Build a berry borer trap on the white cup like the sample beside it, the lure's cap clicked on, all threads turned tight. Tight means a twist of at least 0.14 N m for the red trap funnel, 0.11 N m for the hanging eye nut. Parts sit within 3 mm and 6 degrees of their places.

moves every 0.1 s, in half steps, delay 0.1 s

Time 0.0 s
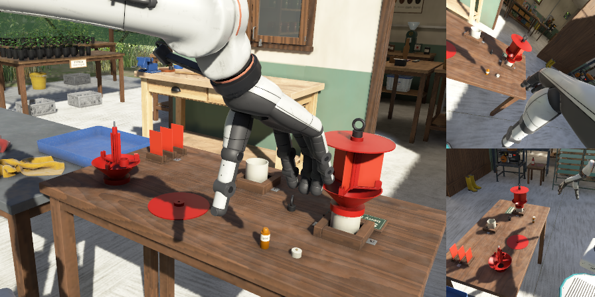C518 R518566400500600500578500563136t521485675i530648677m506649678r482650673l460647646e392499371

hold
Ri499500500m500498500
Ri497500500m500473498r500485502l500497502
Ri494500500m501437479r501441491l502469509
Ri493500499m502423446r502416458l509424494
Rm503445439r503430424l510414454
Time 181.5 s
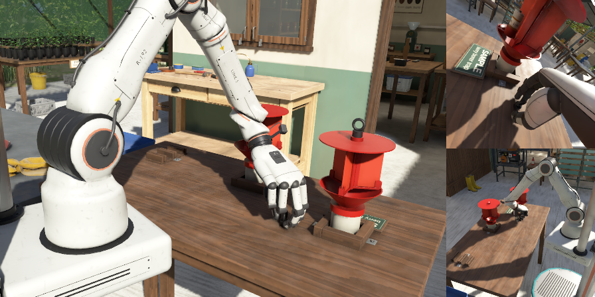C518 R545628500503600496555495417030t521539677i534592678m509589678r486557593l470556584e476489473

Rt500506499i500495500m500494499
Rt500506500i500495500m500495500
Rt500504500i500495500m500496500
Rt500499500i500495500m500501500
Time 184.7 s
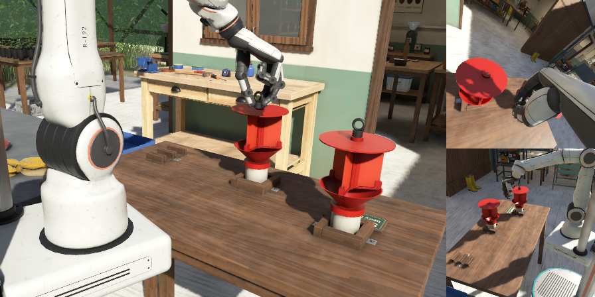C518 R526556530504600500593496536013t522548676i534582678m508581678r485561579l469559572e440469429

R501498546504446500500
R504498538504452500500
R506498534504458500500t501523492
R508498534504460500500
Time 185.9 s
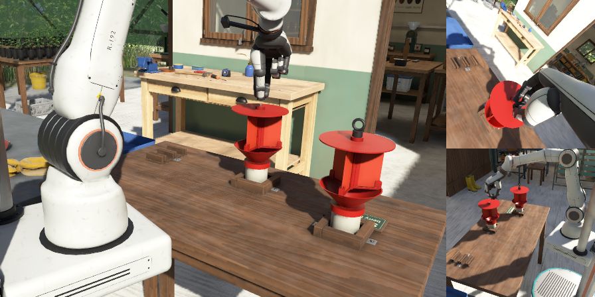C518 R531556558501600504510496599013t521548676i534582678m508582678r485561579l469559572e459473448

R528502542503452501500
R518500527503468501500
R507498512501484502500
hold
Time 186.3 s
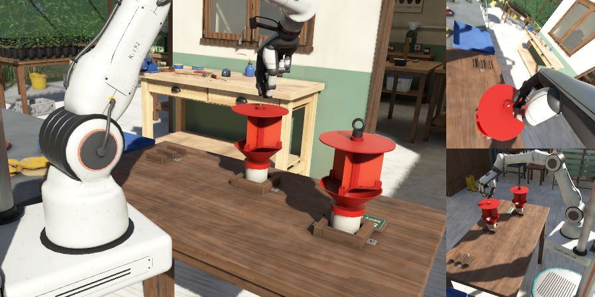C518 R536556567499600504478496597013t521548676i534582678m508582678r485561579l469559572e474482461

R499498498503500501500
hold
hold
hold
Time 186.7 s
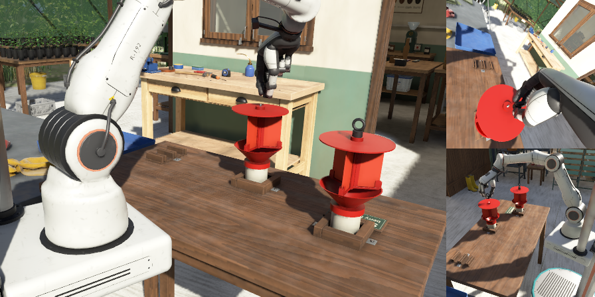C518 R536556567499600505477495597013t521548676i534582678m508582678r485561579l469559572e475483462

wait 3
R485504496
R473510494500498500500
R476516495
R488518497
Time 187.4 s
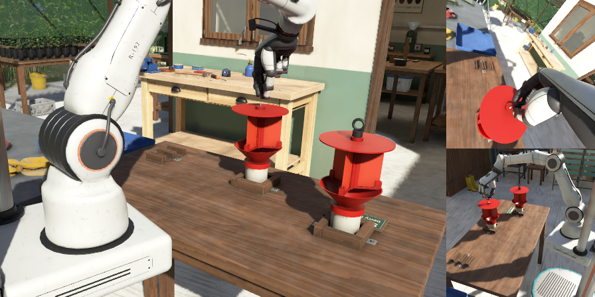C518 R533557567498600505477495597013t521548676i534582678m508582678r485561579l469559572e473482461

R497516497501500502500
R498512496
R500512496
R498510496
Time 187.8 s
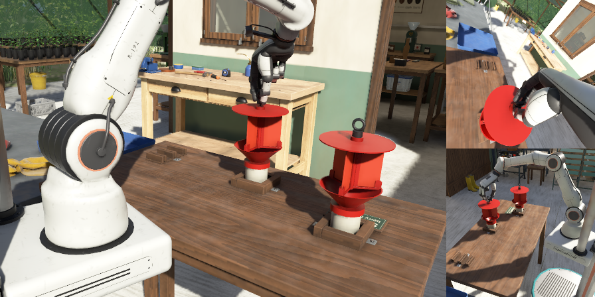C518 R532561567498600505476494597013t521548676i534582678m508582678r485561579l469559572e473482461

Rt501522493i497486495m500488494
R498504496
hold
hold
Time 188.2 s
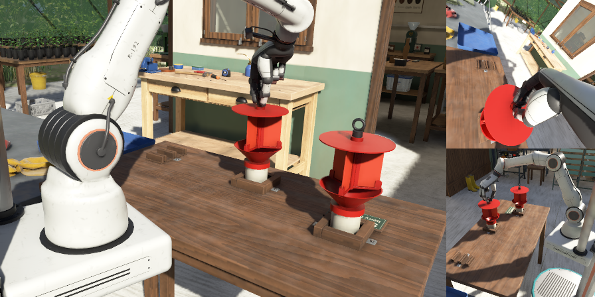C518 R532562567498600506477494597013t521548676i534582678m508581677r485561579l469559572e473482461

R499504498500522500500
R499504498500544500500
R497504497500554500500
R495504498499556498500
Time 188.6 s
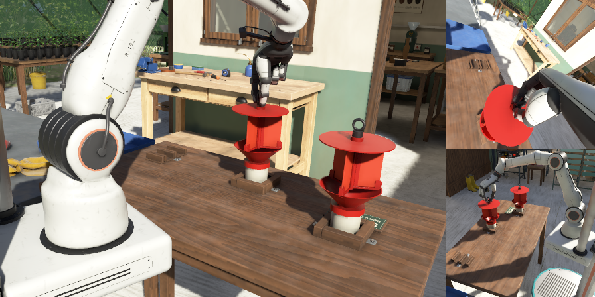C518 R532562567498600506493494600013t520548676i534581678m509581677r485561579l469559572e470479458

R494504496499554498500
R496504495501550497500
R498504495501544497500
R498504495499540498500
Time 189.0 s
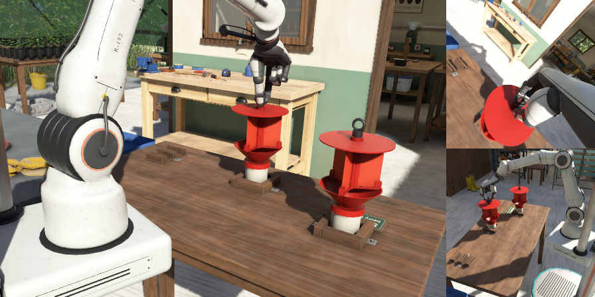C518 R531562567500600506533495594013t520548676i534581678m509582677r485561579l469559572e461475453

R500504496499538498500
R502504499499536498500t504523492
R500504500499536498500
R500502500499538498500
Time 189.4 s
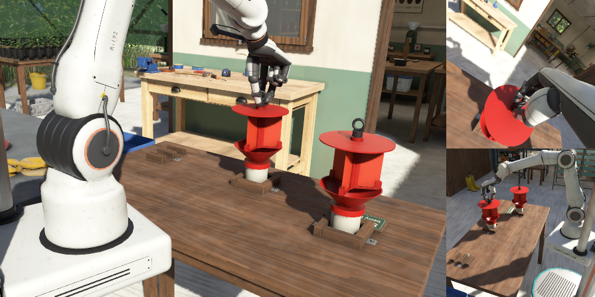C518 R532562567502600505558495581013t520548676i534581678m509582677r485561579l469559572e457473452

R500502500499542498500
R498502501499544498500
R498502501499552498500
R498502501499560498500
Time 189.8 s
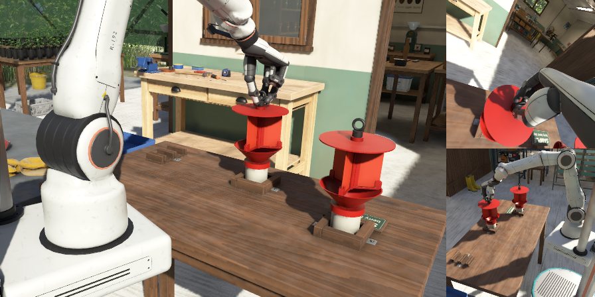C518 R531562567503600504580495559013t520547676i534581678m509581677r485561579l469559572e455474454

R498502501499562498500
R497500499499562498500
R499500498499564498500
R500502500498564501500
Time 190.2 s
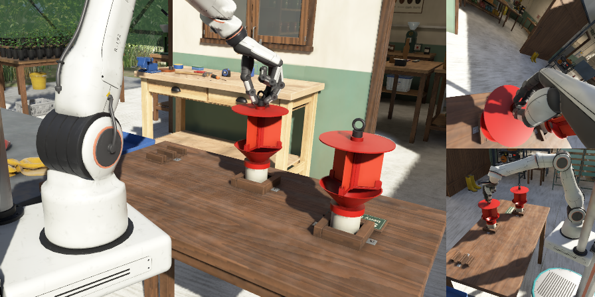C518 R531562567505600502599495512013t520547676i534581678m509581677r485561579l469559572e456478465

R502502499498564501500
R500500500497564499500
R500500500497562499500t505523493
R502502499498562501500
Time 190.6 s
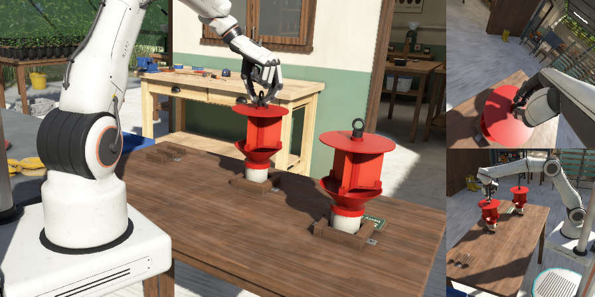C518 R531562567505600500595495470013t520547676i534581678m509581677r485561579l469559572e458485476

R501502497500562500500
R500500496500560500500
R500502496498552501500
R501502497498544501500
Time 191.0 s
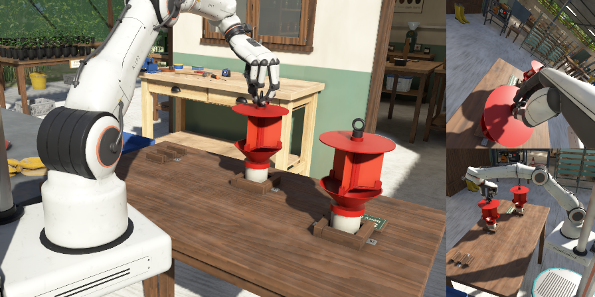C518 R532562567505600497572495431013t521547676i534581678m509581677r485561579l469559572e464499491

R499502498499528503500
hold
R498502496500502500500
R498502496
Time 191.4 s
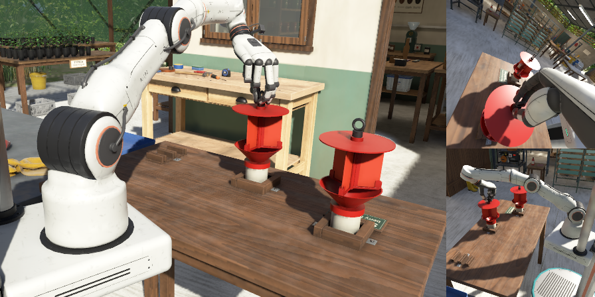C518 R532562567503600496555495417013t521547676i534581678m509581677r485561579l469559572e468511499

hold
Rt503520494i497489496m500490496
R498502496500498500500t501508498i499495498m500496498
R498502496500496500500t500499500i500501500m500501500
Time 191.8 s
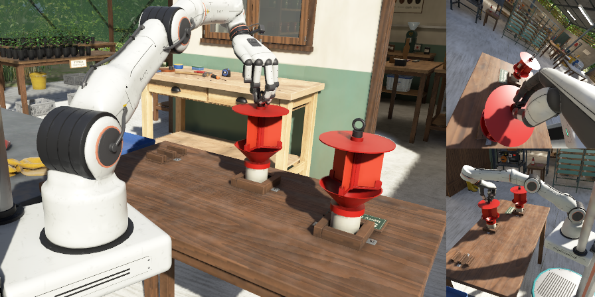C518 R532562567504600496555495417013t521547676i534581678m509581677r485561579l469559572e468510499

R498502496500494500500t500499500i500501500
R501502497500492500500t500498500i500501500m500501500
R501498497500488500500t500498500i500502500m500502500
R498496496500484500500t500496500i500505500m500505500r500500501l500500501
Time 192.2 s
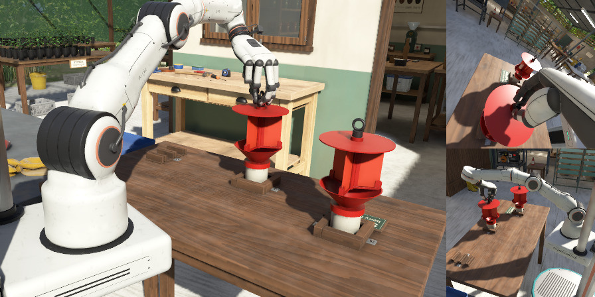C518 R532563567504600496559494419017t521545677i534584678m509583677r485561579l469559572e467508497

R498496496500470500500t500491500i499512500m500513500r500499502l500499502
R498496496500454500500t500489500i499514500m500516500r500497508l501497508
R498494496502442499500t500493500m500511501r500498505l501498505
R498494496502436499500r500498509l501498507
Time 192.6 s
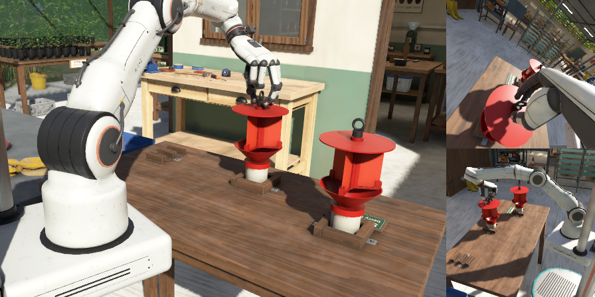C518 R532563567504600496576494435037t521536677i534595678m509595677r485560583l469558575e464498490

R498494496502430499500i500501500r500499507l501499506
R498496496502428499500m500499500
R498496495502424499500r500500503
R498496495502418499500
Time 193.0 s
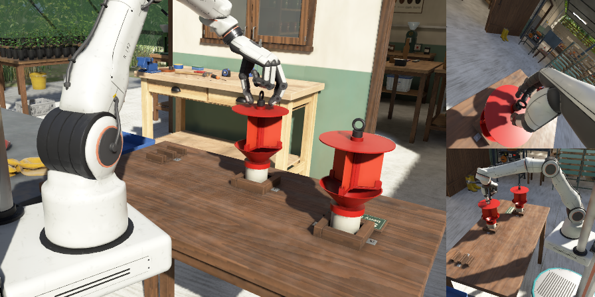C518 R532563567505600498598495482045t521533677i533599678m509600678r486557592l469556583e458483474

R499494494502420499500
R499494494503424501500
R500496496503432501500
R502496495504442500500
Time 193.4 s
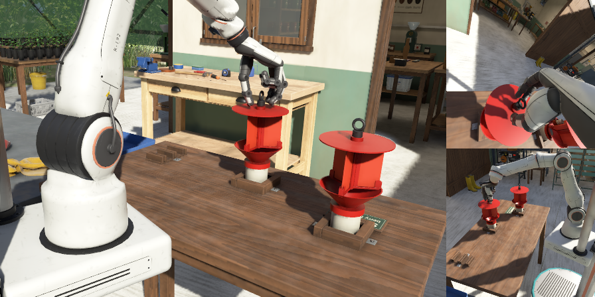C518 R531563567504600501591496541045t521533677i534599678m509599678r486557593l470556584e455475458

R502494495504452500500
R502494495502458499500
R502496495502460499500
R502498495503464501500
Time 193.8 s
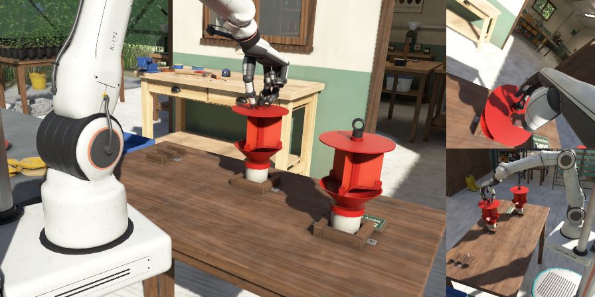C518 R531563567504600503569495572044t521533677i534599678m509599678r486557593l470556584e456473453

R502498495501464502500
R502496495501464502500
R503496497501464502500
R501498497501460502500
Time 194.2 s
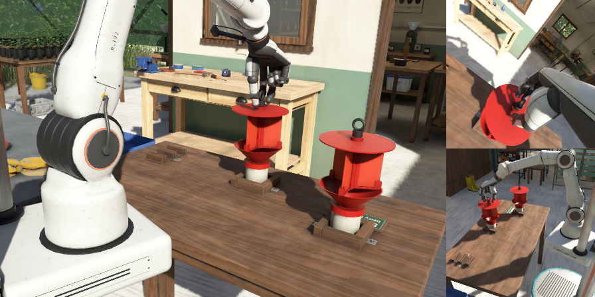C518 R531563567502600504543495590044t521533677i534599678m509599678r486557593l470556584e459474453

R500500496501456502500
R501496497503452501500
R503496497501446502500
R503498497501438502500
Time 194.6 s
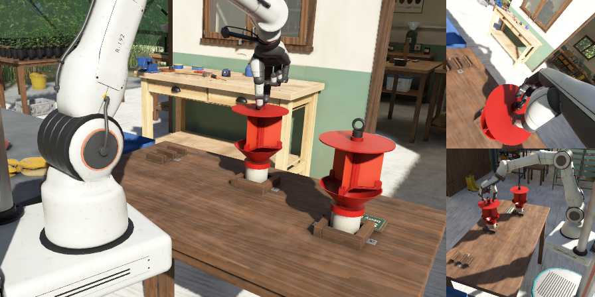C518 R531563567501600505516495599044t521534677i534599678m509599678r486557593l470556584e464476455

R501498497501432502500
R503498497499426503500
R503498497499424503500
R503500497499426503500
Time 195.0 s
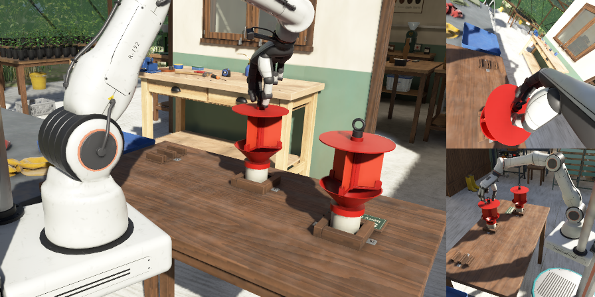C518 R532562567499600505465495594044t521534677i534599678m509599678r486557593l470556584e476484463

R501498497499430503500
R501500497497438503500
R499500498497444503500
R499500498496454502500
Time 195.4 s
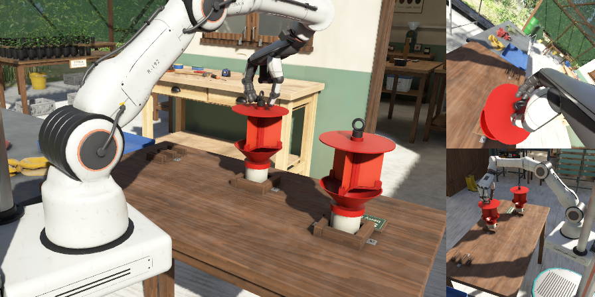C518 R532562567497600504423495563044t521534677i534599678m509599678r486557593l470556584e489500475

R498500496496464502500
R497500497497478503500
R497500497499490503500
hold
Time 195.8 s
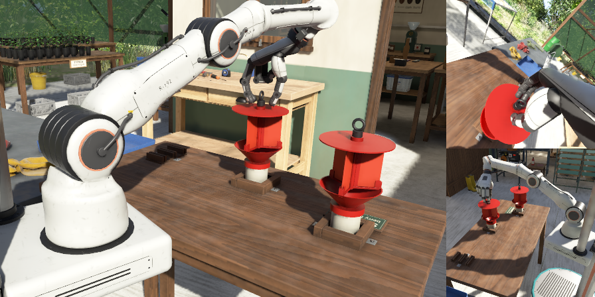C518 R532562567495600503408494539044t521534677i534599678m509599678r486557593l470556584e497519485

hold
hold
hold
Rt500505500i500495500m500495500
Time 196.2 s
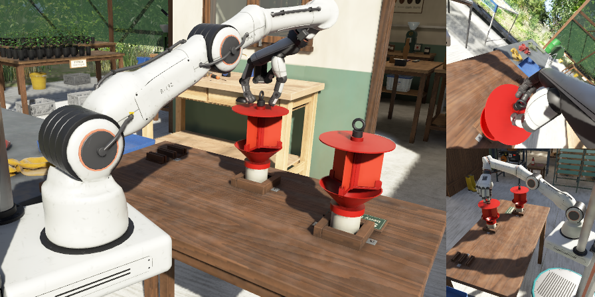C518 R532562567495600502408494538044t521534677i534599678m509599678r486557593l470556584e497519485

Rt500511500i500489500m500489500
Rt500512500i500488500m500488500
Rt500511500i500489500m500489500
Rt500504500
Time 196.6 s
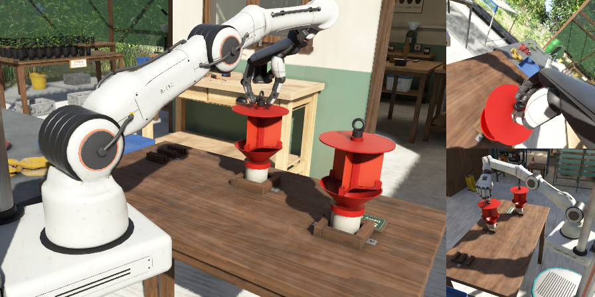C518 R532562567495600502408494538026t521543677i534590678m509589678r486557593l470556584e497519485

Rt501500500
Rt501506498i499497499m500497498r500500499
Rt502515495i499494497m500494496r500500496l501501496
R500498496500506500500t501518494i499493497m500492496
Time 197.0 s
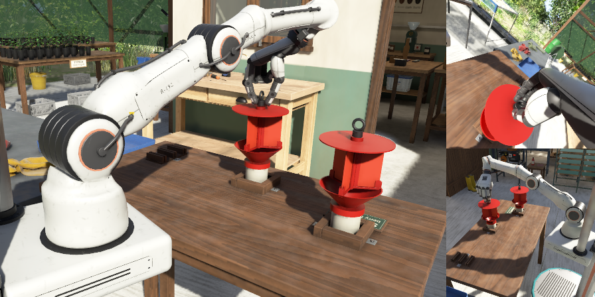C518 R532562567495600502408494538016t521547677i533584678m509584678r486558593l470556584e497519485

R499498494500518500500t501514496i499494498m500493497r500500496
R498496495500530500500t501514496i499493498m499492497r500500496l501501497
R498496495502540499500t501518494i498491497m499490496r500501496l501501497
R498498496502548499500t502520494i498490497m499489496r500501496l500501497
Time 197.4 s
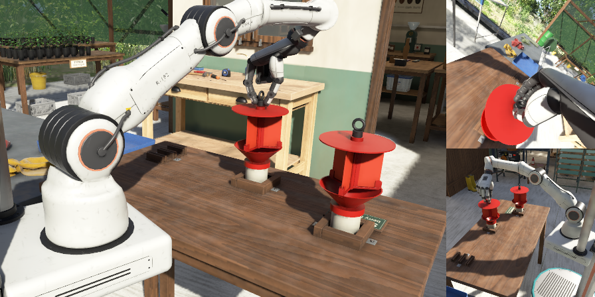C518 R532562567495600502415495553014t521548676i534583678m509584678r486558587l470557579e494510481

R498496495502558499500r500501496l500501497
R498496495503566497500r500501496l500501497
R496498495503574497500t501519494m500490496r500501496l500501497
R496498495503578497500t501517495i498492497m500491496r500501497l500501497
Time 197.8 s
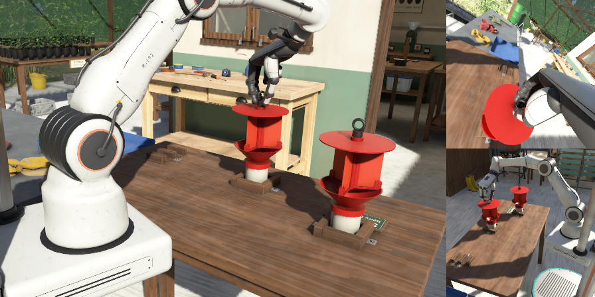C518 R532562567496600503447496585013t522549676i534583678m508584678r486559583l469559575e483492470

R496496495503574497500t501515495i499493497r499501497
R496496495503570497500t501514496i499493498m500492497r499502498
R497496497503564497500t501514496i499494498
R495496498503558497500
